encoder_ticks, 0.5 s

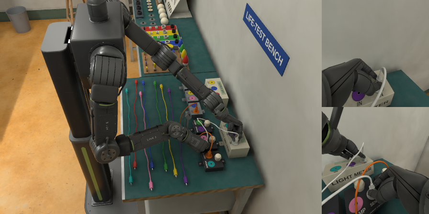R joints -15 13 -18 104 -31 -43 105, 449 -172 51, 52 40 -75, 62 -79 1, 2, tips 15 29 104, 14 48 105, 6 38 53, -9 36 47, -18 35 43. L joints 47 -10 -74 40 22 -20 83, 575 -193 92, 0 -66 -75, -100 0 -1, 1, tips 16 -30 104, 14 -49 106, 6 -38 52, -8 -36 47, -18 -35 43. Torso joints 864. Base. Camera 157 -894 1050, 8 70 -71, 99 -12 0
1880,2195,1839,3229,1699,1555,3240,2,15,29,104,14,48,105,6,38,53,-9,36,47,-18,35,43,2584,1934,1203,2498,2296,1821,2997,1,16,-30,104,14,-49,106,6,-38,52,-8,-36,47,-18,-35,43,864,0,0,2048

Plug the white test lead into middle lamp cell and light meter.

1882,2195,1838,3224,1704,1552,3238,0,17,60,87,20,17,86,6,38,53,-9,36,47,-18,35,43,2589,1921,1179,2462,2312,1839,3003,0,18,-60,87,20,-15,85,6,-38,52,-8,-36,47,-18,-35,43,863,0,0,2048
